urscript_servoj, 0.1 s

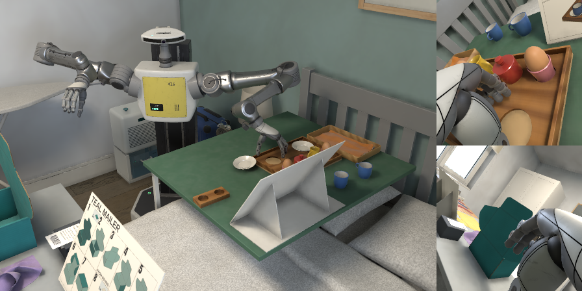R joints 144 109 -117 144 -128 61 -102, 497 -303 262, 58 -1 -81, 81 -2 58, 69, tips 12 8 134, 25 94 136, 7 93 135, -11 94 131. L joints 36 102 -46 139 65 -102 138, 436 532 56, 0 3 -100, -6 -100 -3, 95, tips 10 4 134, 25 -107 135, 6 -108 135, -11 -109 131. Torso joints 552. Base. Camera 2108 469 978, -88 -9 -47, -9 100 -1
servoj([2.5153, 1.8958, -2.0464, 2.5088, -2.2295, 1.0630, -1.7829]) # right
rq_move(85) # right
set_thumb([0.012, 0.008, 0.134]) # right
set_index([0.025, 0.094, 0.136]) # right
set_middle([0.007, 0.093, 0.135]) # right
set_ring([-0.011, 0.094, 0.131]) # right
servoj([0.6351, 1.7872, -0.8086, 2.4200, 1.1317, -1.7765, 2.4056]) # left
rq_move(22) # left
set_thumb([0.010, 0.004, 0.134]) # left
set_index([0.025, -0.107, 0.135]) # left
set_middle([0.006, -0.108, 0.135]) # left
set_ring([-0.011, -0.109, 0.131]) # left
set_torso([0.552])
set_base([0.000, 0.000, 0.0000])

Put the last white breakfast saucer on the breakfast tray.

set_thumb([0.012, 0.009, 0.134]) # right
set_middle([0.007, 0.094, 0.136]) # right
servoj([0.6223, 1.8155, -0.8071, 2.4350, 1.1028, -1.7166, 2.3432]) # left
rq_move(0) # left
set_thumb([0.008, 0.016, 0.130]) # left
set_index([0.025, -0.119, 0.132]) # left
set_middle([0.006, -0.118, 0.132]) # left
set_ring([-0.011, -0.119, 0.128]) # left
set_base([0.000, 0.000, -0.0003])
